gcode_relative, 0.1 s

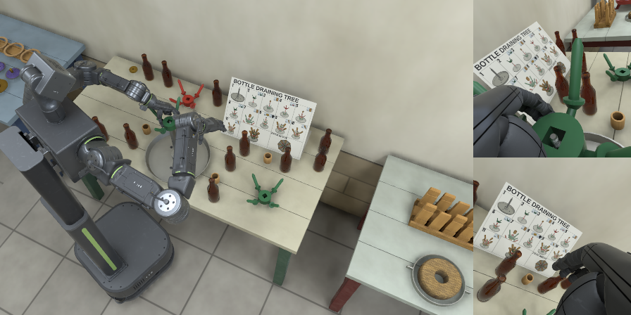R 440 -330 436, 0 0 -100, 100 0 0, 81, tips 13 -10 103, 18 89 104, 3 90 105, -11 90 102, -24 88 86. L 434 -69 281, -18 -38 -91, -91 41 1, 52, tips 13 -8 105, 20 -72 105, 6 -73 105, -9 -36 47, -18 -35 43. Base. Camera -148 -1071 1727, 38 39 -84, 70 -72 -1

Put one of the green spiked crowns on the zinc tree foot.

T2 G91 G1 X0.4 Y0.1 Z-2.5 A0.0 B0.0 C0.0 S37.2
